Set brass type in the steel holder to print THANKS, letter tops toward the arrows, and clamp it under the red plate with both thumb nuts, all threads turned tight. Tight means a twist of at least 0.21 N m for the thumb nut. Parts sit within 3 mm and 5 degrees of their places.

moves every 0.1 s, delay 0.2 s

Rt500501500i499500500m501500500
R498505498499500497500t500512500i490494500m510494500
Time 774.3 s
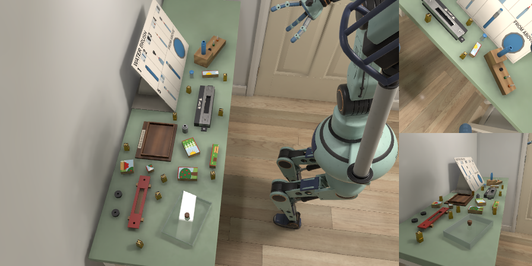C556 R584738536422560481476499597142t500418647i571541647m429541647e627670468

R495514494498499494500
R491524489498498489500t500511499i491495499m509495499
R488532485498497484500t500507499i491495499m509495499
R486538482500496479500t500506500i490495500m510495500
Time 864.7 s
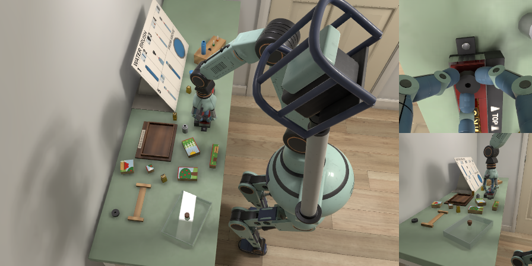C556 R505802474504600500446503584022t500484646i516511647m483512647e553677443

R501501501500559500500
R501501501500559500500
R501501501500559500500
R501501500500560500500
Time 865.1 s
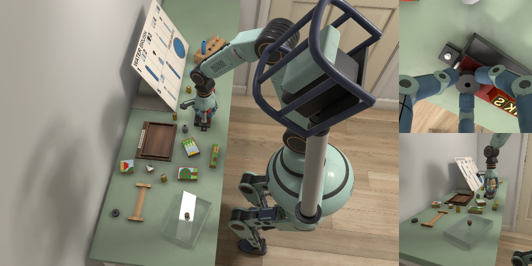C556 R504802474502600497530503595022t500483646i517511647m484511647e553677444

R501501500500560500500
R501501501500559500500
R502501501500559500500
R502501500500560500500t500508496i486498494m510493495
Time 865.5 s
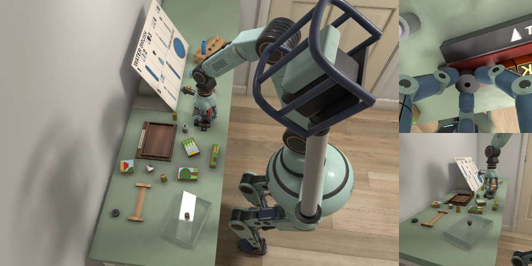C556 R504802474499600496593503537022t500483646i516510647m483511647e553677444

R501501500500556500500
R501501500500535500500
R501501499500512500500
R501501499500502500500
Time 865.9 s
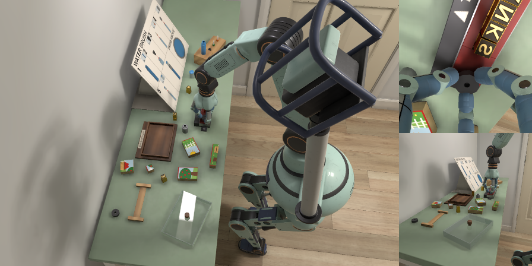C556 R504802475496600498593503464022t500483646i516511646m483511647e554676443

hold
R500500500
hold
hold
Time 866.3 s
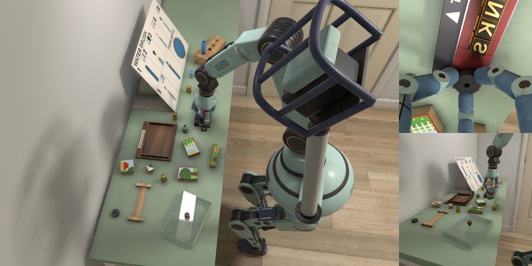C556 R504802475496600498593503462022t500483646i516511646m483511647e554676443

hold
R500500500
hold
hold
hold
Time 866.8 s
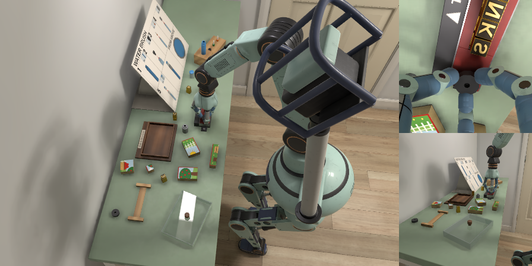C556 R504802475496600498593503463022t500483646i515511646m482511647e554676443

Ri488497495m511494495
R501500499500499500500t500504499i494498498m505497498
R501500499500494500500t500499500i501500500m499500500
R501499499501474500500t500498500i502501500m498501500
R501498499502453501500t500497500i503502500m497502500
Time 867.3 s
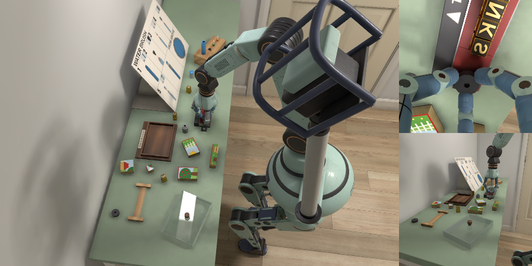C556 R504802475496600498594503466023t500482646i516511647m481510647e555676443

R500498499502443501500
R500499500503441500500m499501500
R500500500503442500500t500499500i501500500
R500500499502441500500t500499500i501500500m501500500
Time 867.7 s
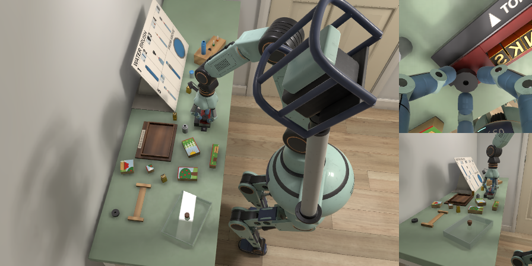C556 R505802475497600499591503542029t500479646i519513647m479512647e555676443

R500500500501441499500t500499500
R500500500501442499500t500498500i501499500
R500500500501442499500
R500500500501441499500
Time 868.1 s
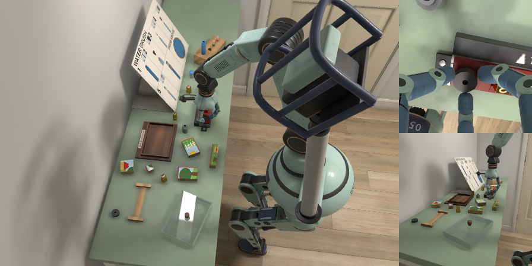C556 R505802475499600499525501597030t500478646i519513647m480512647e555676443

R500500500501441500500
R500500500500440500500
R500500500500442499500
R500500500500442500500
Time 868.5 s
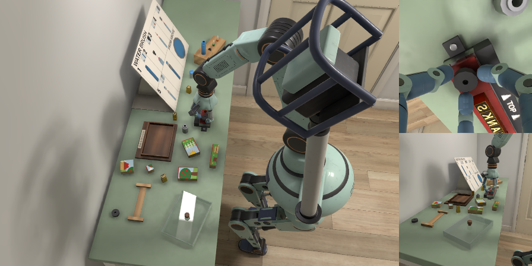C556 R505802475499600500440500580031t500477646i520512647m480512647e554676443

R500500499500441500500
R500500500500441500500
R500500500500442500500
R500500500500441500500
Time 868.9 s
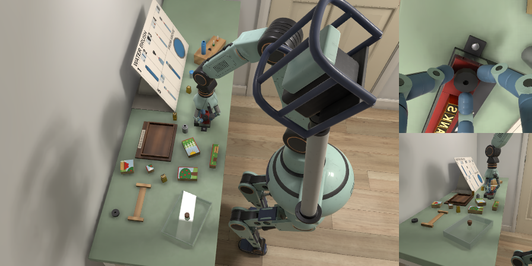C556 R505802474500600500400500505031t500477646i520512647m480512647e554676443

R500500500500441500500
R500500500500441500500
R500500500500441500500
R500500500500442500500
